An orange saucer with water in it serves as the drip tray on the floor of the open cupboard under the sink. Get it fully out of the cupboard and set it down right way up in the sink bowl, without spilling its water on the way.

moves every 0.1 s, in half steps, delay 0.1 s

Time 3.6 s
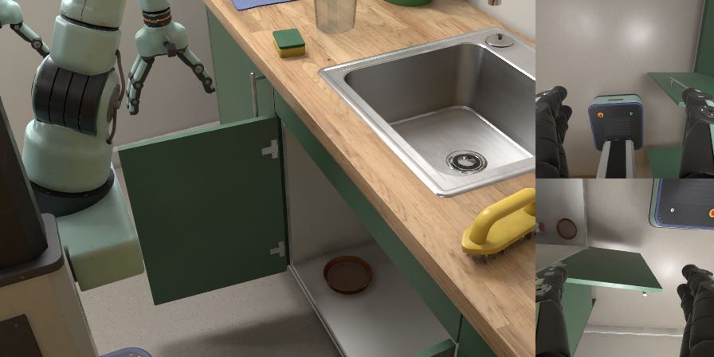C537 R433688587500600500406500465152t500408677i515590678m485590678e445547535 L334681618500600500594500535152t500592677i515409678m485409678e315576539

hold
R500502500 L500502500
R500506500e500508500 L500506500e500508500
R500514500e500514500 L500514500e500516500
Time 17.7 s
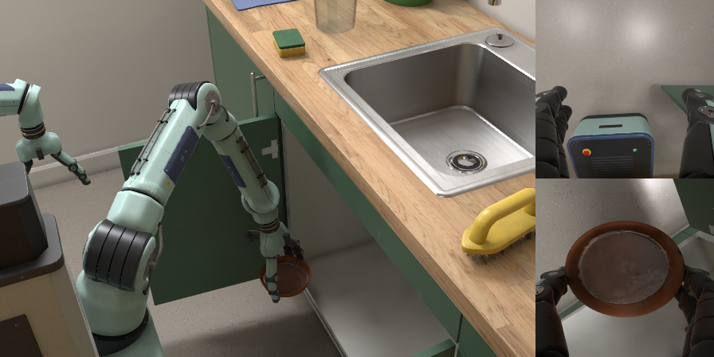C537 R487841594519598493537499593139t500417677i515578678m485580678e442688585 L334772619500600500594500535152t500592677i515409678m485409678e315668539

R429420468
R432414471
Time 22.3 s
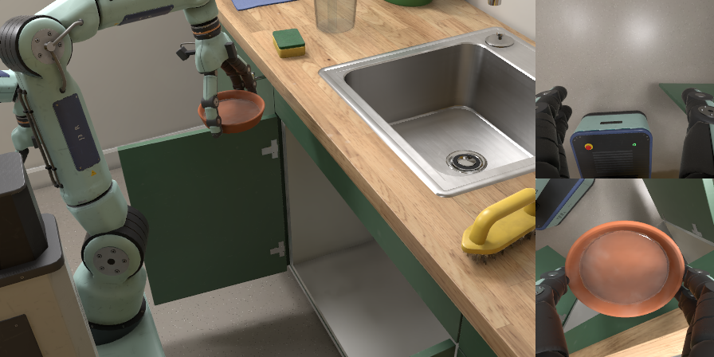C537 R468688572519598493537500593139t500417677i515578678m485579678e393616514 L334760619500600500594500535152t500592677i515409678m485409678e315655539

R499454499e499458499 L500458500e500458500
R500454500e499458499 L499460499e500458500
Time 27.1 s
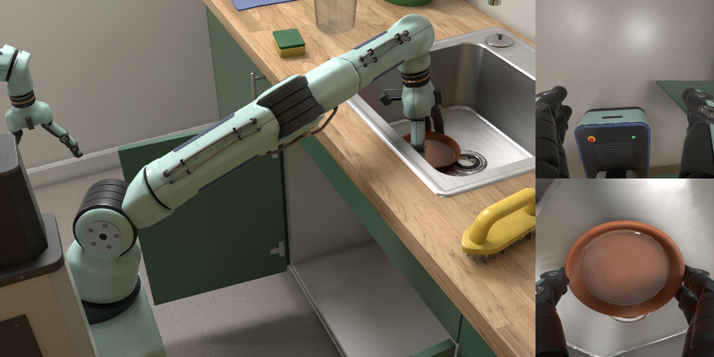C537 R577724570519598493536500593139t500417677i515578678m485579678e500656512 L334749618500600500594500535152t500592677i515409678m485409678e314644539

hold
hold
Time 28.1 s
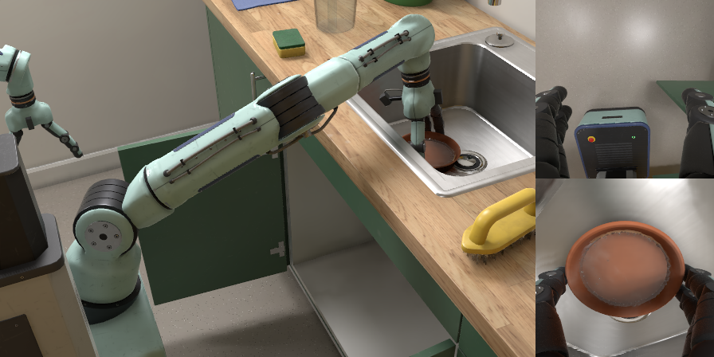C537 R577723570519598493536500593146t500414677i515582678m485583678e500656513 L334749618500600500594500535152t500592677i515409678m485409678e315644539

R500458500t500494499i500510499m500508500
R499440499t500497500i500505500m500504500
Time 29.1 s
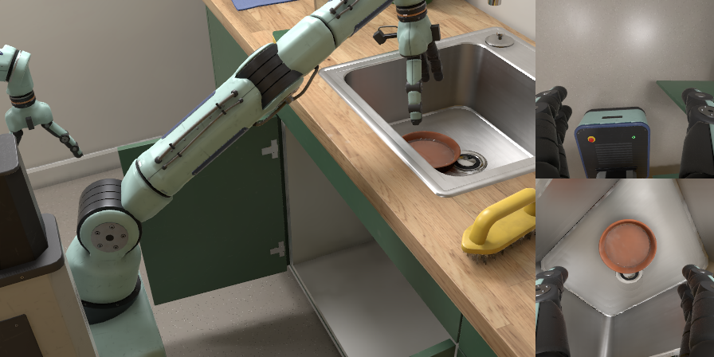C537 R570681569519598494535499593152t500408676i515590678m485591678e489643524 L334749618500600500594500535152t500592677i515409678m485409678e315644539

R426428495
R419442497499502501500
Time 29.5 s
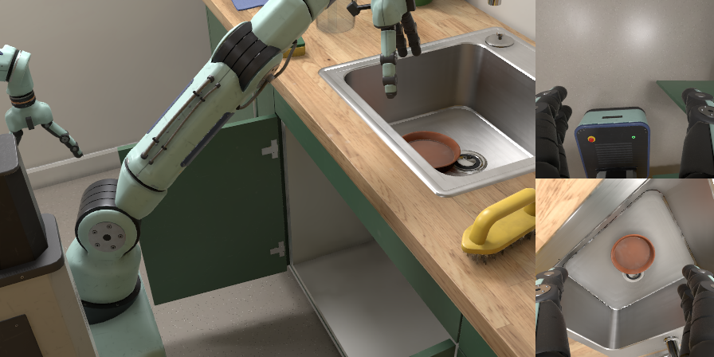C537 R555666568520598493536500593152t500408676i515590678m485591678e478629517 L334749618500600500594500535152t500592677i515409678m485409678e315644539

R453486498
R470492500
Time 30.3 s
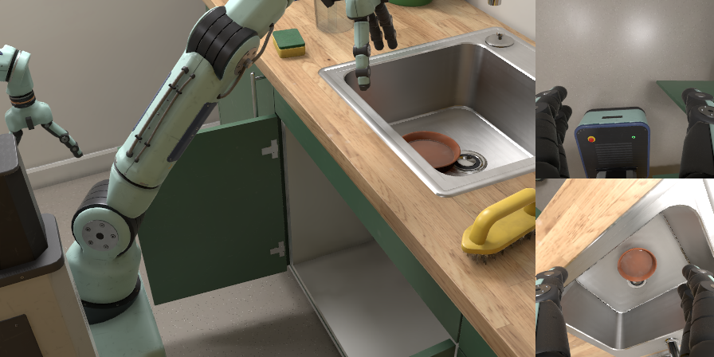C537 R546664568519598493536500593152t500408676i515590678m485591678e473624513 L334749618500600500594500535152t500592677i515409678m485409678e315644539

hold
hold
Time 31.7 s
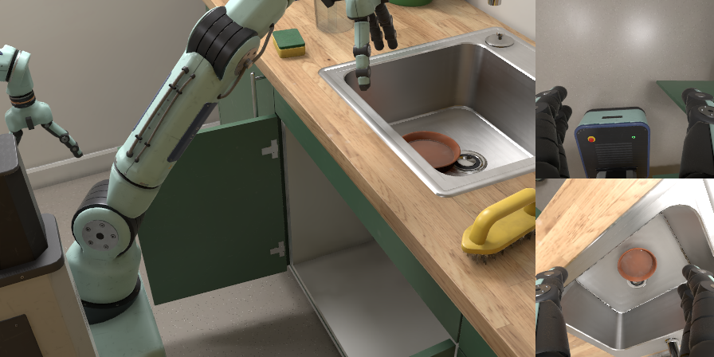C537 R546664568519598493536500593152t500408676i515590678m485591678e473624513 L334749618500600500594500535152t500592677i515409678m485409678e315644539

hold
hold
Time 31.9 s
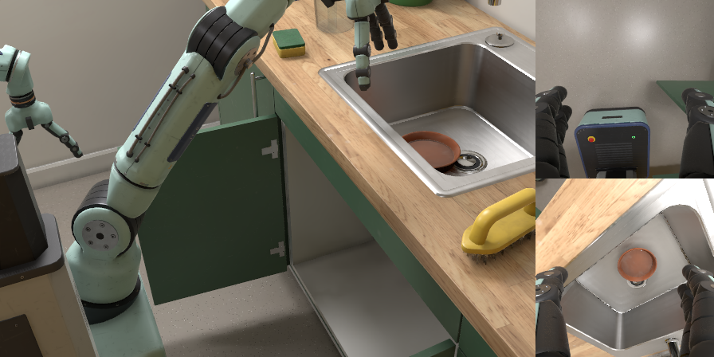C537 R546664568519598493536500593152t500408676i515590678m485591678e473624513 L334749618500600500594500535152t500592677i515409678m485409678e315644539

hold
hold
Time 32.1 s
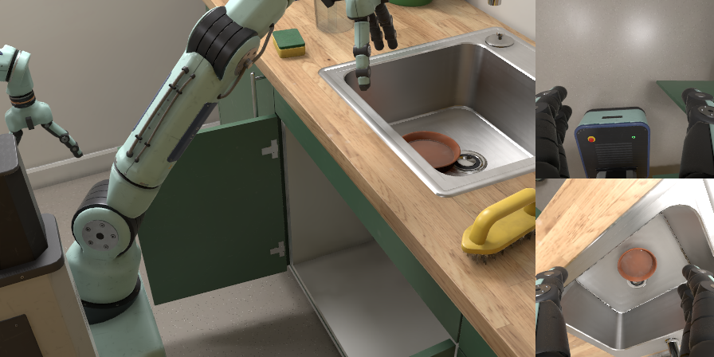C537 R546664568519598493536500593152t500408676i515590678m485591678e473624513 L334749618500600500594500535152t500592677i515409678m485409678e315644539

hold
hold
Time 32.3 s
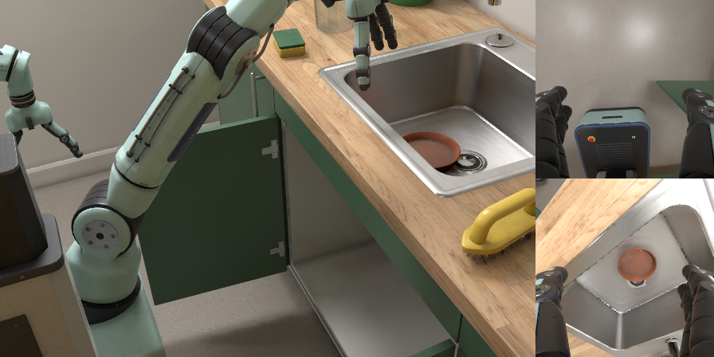C537 R546664568519598493536500593152t500408676i515590678m485591678e473624513 L334749618500600500594500535152t500592677i515409678m485409678e315644539

hold
hold
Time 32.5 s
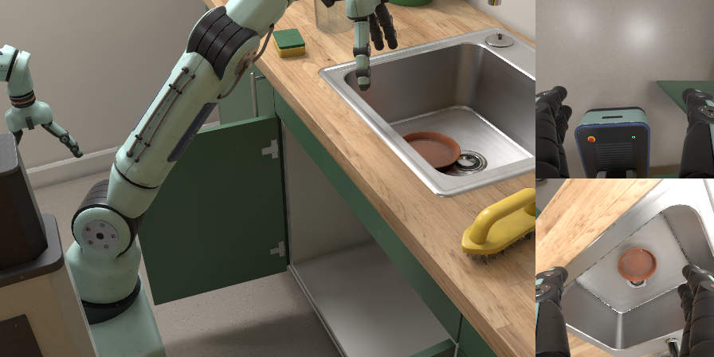C537 R546664568519598493536500593152t500408676i515590678m485591678e473624513 L334749618500600500594500535152t500592677i515409678m485409678e315644539

hold
hold
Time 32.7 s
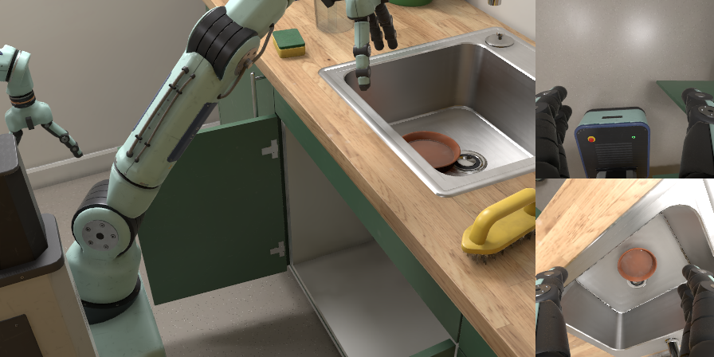C537 R546664568519598493536500593152t500408676i515590678m485591678e473624513 L334749618500600500594500535152t500592677i515409678m485409678e315644539

done
